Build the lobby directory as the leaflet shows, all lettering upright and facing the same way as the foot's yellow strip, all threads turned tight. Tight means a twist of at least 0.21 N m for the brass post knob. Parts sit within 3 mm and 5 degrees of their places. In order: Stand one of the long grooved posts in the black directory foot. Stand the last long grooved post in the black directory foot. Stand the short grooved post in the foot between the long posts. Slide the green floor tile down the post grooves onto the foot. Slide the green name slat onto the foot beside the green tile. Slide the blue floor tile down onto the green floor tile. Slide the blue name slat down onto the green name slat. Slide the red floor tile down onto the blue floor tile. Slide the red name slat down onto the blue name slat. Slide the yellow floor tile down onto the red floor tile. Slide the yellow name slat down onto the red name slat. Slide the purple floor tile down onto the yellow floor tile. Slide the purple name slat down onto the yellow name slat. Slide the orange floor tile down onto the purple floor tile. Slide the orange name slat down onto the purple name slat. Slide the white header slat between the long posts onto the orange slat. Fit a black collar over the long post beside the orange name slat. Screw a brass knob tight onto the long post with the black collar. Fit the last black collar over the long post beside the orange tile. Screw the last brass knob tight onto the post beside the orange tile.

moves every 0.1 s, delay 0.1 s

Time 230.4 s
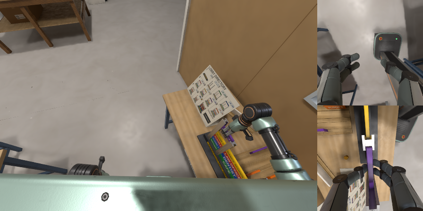C556 R597669315495600498404495471005t500488645i512511646m488511647e606615237 L437675260497600500600503494049t500534646i512468646m488468646e433605181

R500522499t500522489m500479489
R499512499
R499505499
hold
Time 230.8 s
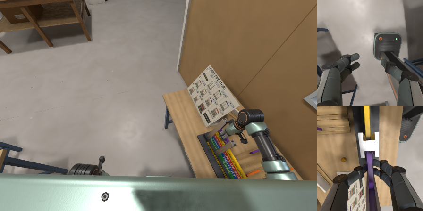C556 R597679314495600498404495471005t500488645i512511646m488511646e601618236 L437675260497600500600503494049t500534646i512468646m488468646e433605181

hold
R499499500
hold
Rt500512495i500490496m500489496
R500498500t500501500i500499500m500499500
Rt500499500i500502500m500501500
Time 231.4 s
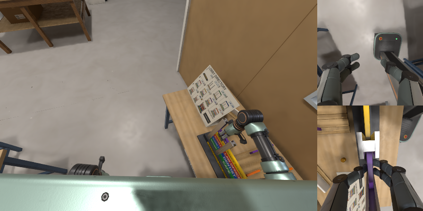C556 R597679315496600499404495471006t500488645i512511646m488511646e600618236 L437675260497600500600503494049t500534646i512468646m488468646e433605181

R500498499t500497500i500503500m500503500
R498490499t500497499i500504499m500504499
R495476498t500492499i500508499m500509499
R481474494t500492500i500508500m500508500
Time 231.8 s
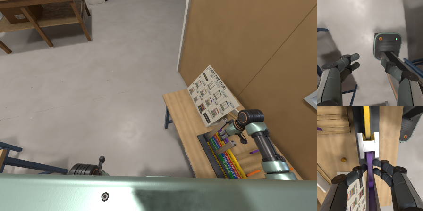C556 R597678314496600499404495471012t500485645i512514647m488514647e601618236 L437675260497600500600503494049t500534646i512468646m488468646e433605181

R460484487t500495500
R465488487500507500500
R494480494500517499500i500501500
R523473501500525499500
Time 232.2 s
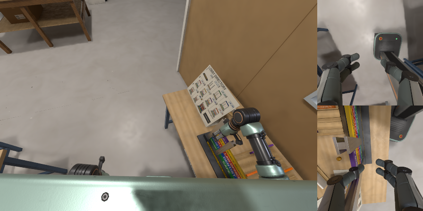C556 R585669311496600499403496475026t500478645i512521646m488521647e596620233 L437675260497600500600503494049t500534646i512468646m488468646e433605181

R543472505500528500500
R553483506500527500500
R554502506500521500500
R547521503500516500500
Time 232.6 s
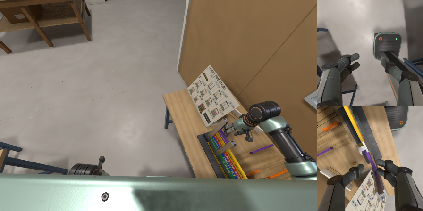C556 R600659312497600501401497513026t500478645i512522646m488522647e617605234 L437675260497600500600503494049t500534646i512468646m488468646e433605181

R538535498500515499500
R531545492500517499500
R526549487500521499500
R524550483500524499500
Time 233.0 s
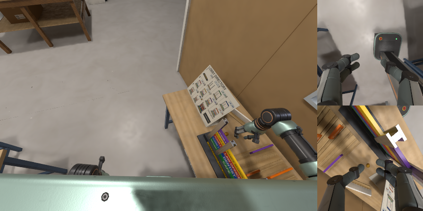C556 R619674312497600501408497538026t500478645i512521646m488522647e620602233 L437675260497600500600503494049t500534646i512468646m488468646e433605181

R523551482500524499500
R522550484500524499500
R522550484499524498500
R520545486499522498500
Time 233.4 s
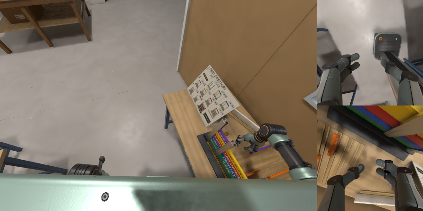C556 R629697304498600501428498569026t500478645i512521646m488522647e613608233 L437675260497600500600503494049t500534646i512468646m488468646e432605181

R517538488500519499500
R511526492500513499500
R504511496500506499500
hold
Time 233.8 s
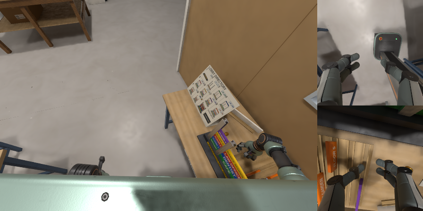C556 R637714299499600500450500587026t500478645i512521646m488522647e607613239 L437675260497600500600503494049t500534646i512468646m488468646e433605181

hold
hold
hold
hold
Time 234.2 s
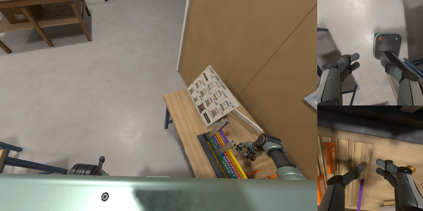C556 R638714299500600500451500587026t500478645i512521646m488522647e607614239 L437675260497600500600503494049t500534646i512468646m488468646e433605181

R500498500
hold
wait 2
B503498498
B511493493
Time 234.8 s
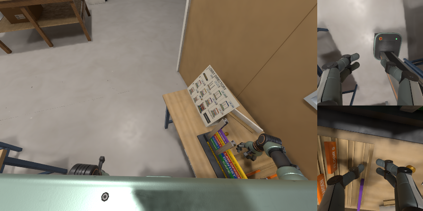C556 R638714299500600500451500587026t500478645i512521646m488522647e607613239 L437675260497600500600503494049t500534646i512468646m488468646e433605181

B522486486
B533478479
B542472473
B547469469
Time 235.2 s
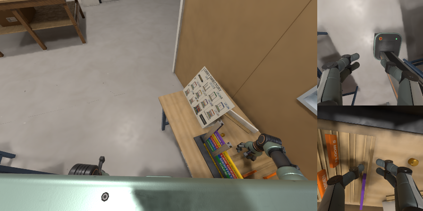C556 R639713300500600500451500587026t500478645i512521646m488522647e609614242 L438675261497600501600503494049t500534646i512468646m488468646e435605184

B551466467
B550466467
B547469469
B539474474
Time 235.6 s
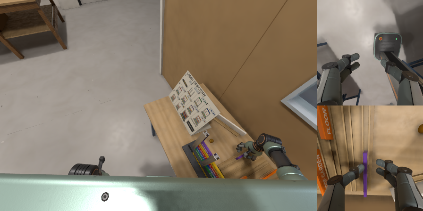C556 R638714299500600500451500587026t500478645i512521646m488522647e607613238 L437675259497600500600503494049t500534646i512468646m488468646e433605181

B533478478
B522485485
B511493492
hold
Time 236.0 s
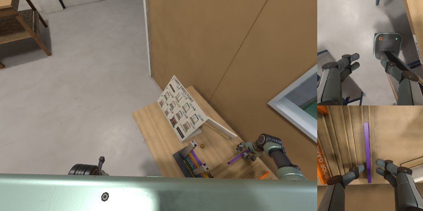C557 R637715298499600500451500587026t500478645i512521646m488522647e607613238 L436674259497600500600503494049t500534646i512468646m488468646e432604181

hold
hold
hold
hold
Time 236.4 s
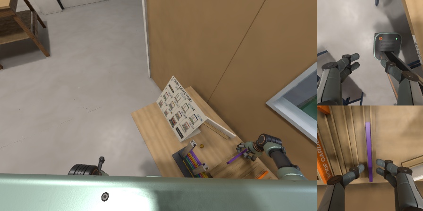C556 R638714299500600500451500587026t500478645i512521646m488522647e608613240 L437675260497600500600503494049t500534646i512468646m488468646e433605182

hold
hold
hold
hold
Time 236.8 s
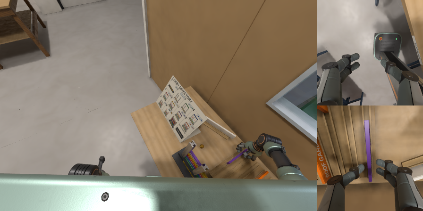C556 R637714299500600500451500587026t500478645i512521646m488522647e607613239 L437675259497600500600503494049t500534646i512468646m488468646e432605181

R500511498m500499500
R502525499500501500500t500506499i500495499m500495499
R502526500t500502500i500497500m500497500
R500519500t500507498i500494498m500494498
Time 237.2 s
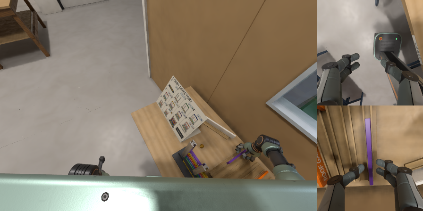C556 R638720299499600500452500588025t500479645i512521646m488521647e605615244 L437675260497600500600503494049t500534646i512468646m488468646e433605182

R499510500t500499501i500500501m500500501
Rt500505499i500496499m500495499
Rt500497501i500502501m500502501
R499499499t500498501
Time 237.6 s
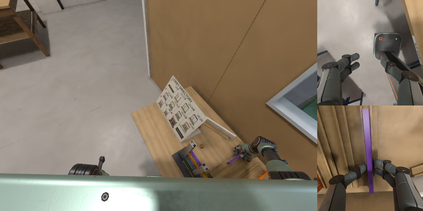C556 R638725299499600500452500588018t500482645i512518646m488517646e602616250 L437675259497600500600503494049t500534646i512468646m488468646e433605181

Ri500502501
hold
Rt500504500i500497500m500496500
R499499500t500505500i500495500m500495500
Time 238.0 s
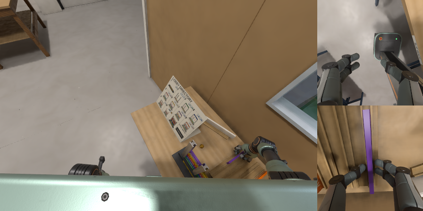C556 R638725299500600500452500588020t500481645i512518646m488518647e602616250 L437675260497600500600503494049t500534646i512468646m488468646e433605181

R499500500t500505500i500495500m500495500
Rt500505500i500495500m500495500
R499499500t500505500i500495500m500495500
Rt500501500i500495500m500495500
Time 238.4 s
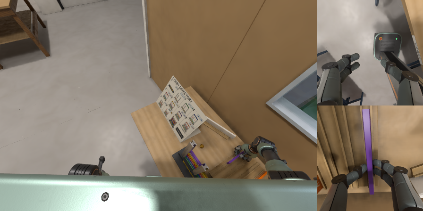C556 R638726299500600500452500588012t500485645i512514647m488514647e602616251 L437675260497600500600503494049t500534646i512468646m488468646e433605181

Rt500502499i500499499m500498499
Rt500511495i500493497m500492496
R500497500t500521489i500487493m500486493
R500488500t500526486i500482491m500481491
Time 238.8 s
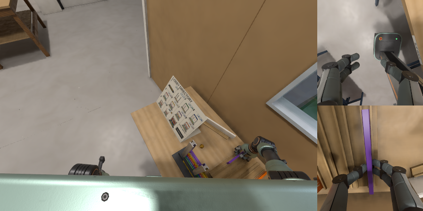C556 R638726299500600500452500588008t500486646i512512647m488512647e602616250 L437675260497600500600503494049t500534646i512468646m488468646e433605181

R499477500i500482491
R496465500500497500500t500523487
R492457501500492500500m500481491
R484452503500484500500
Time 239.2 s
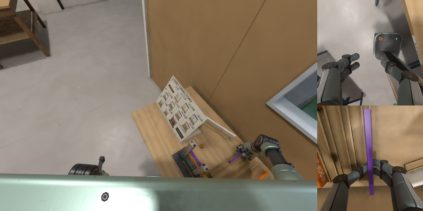C556 R638716299500600500450500587006t500488645i512511646m488511646e606614241 L437675260497600500600503494049t500534646i512468646m488468646e433605181

R477450506500476500500
R474449508500473501500
R473448508500472501500
R473449508500472501500
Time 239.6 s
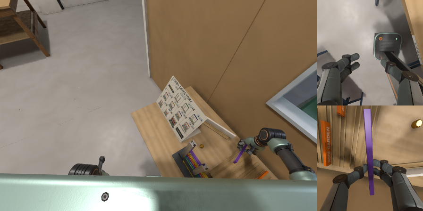C556 R629695302501600500426500567006t500489645i512511646m488511646e615607230 L437675260497600500600503494049t500534646i512468646m488468646e433605181

R473450508499472501500
R474449508499472500500
R474448508500472500500
R473449508500472501500
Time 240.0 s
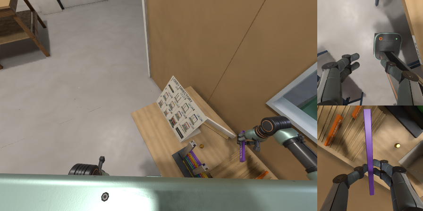C556 R618673305501600500405501530006t500489644i512511646m488511646e623596228 L437675260497600500600503494049t500534646i512468646m488468646e433605181

R473449508500472501500
R474449508500472500500
R475451508499473500500
R478457507499477500500
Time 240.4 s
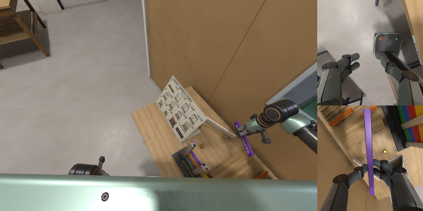C556 R608654308500600500400500493006t500489644i512511646m488511646e630587233 L437675260497600500600503494049t500534646i512468646m488468646e433605181

R482466505500482501500
R489480502500489501500
hold
R499499500500500500500
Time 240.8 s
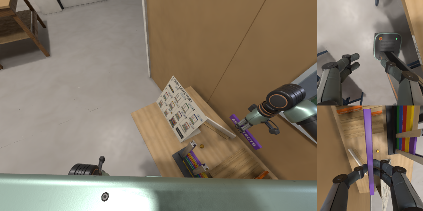C556 R599636311500600500408500461006t500489644i512511646m488511646e630587238 L437675260497600500600503494049t500534646i512468646m488468646e433605181

hold
hold
hold
hold
hold
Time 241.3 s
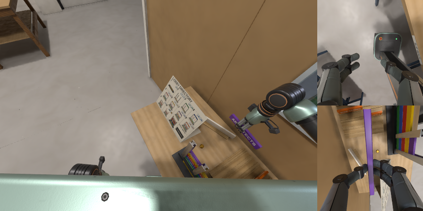C556 R599636311500600500408500461006t500489644i512511646m488511646e629588238 L437675260497600500600503494049t500534646i512468646m488468646e433605181

R498499498
hold
R499499499
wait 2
B498501500
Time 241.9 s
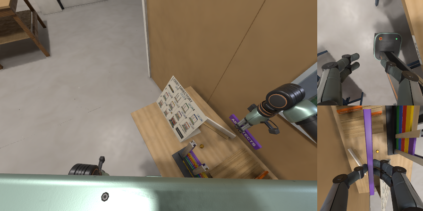C556 R599637311500600500408500461006t500489644i512511646m488511646e629588238 L437675260497600500600503494049t500534646i512468646m488468646e433605181

Rt500522488i500481491m500480490 B491504502
B480508504
B469512506
B460516507
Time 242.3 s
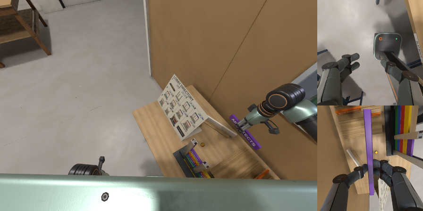C557 R598637310500600499408499461005t500488645i512511646m488511646e629588237 L436674258497600499600503494049t500534646i512468646m488468646e432605180

B452519508
B446521509
B442523511
B441524511
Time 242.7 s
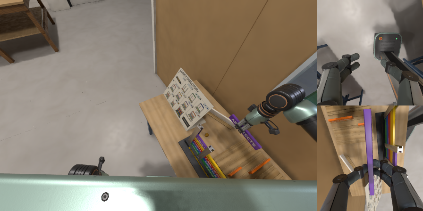C556 R598636310500600500408500461005t500488645i512511646m488511646e630587238 L437675259497600500600503494049t500534646i512468646m488468646e432604180

B440524511
B442523510
B444522510
B450520509
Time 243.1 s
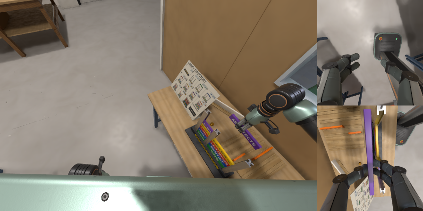C556 R599637311500600500408500461005t500488645i512511646m488511646e629588238 L437675260497600500600503494049t500534646i512468646m488468646e433605181

B456518509
B465514507
B474510505
B484507503
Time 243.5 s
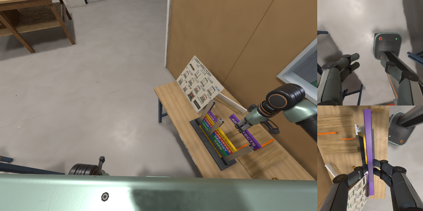C556 R599636311500600500408500461005t500488645i512511646m488511646e631588241 L437675260497600500600503494049t500534646i512468646m488468646e434605184

B494503501
hold
hold
hold
